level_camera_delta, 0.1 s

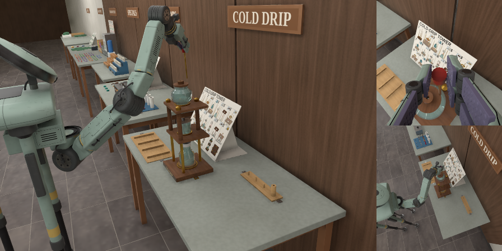R -36 202 1463, 33 62 71, 90 1 -43, 21. Base. Camera 854, -3 38 93, 100 7 0

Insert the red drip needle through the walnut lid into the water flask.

R476499512498494502491 B500500500
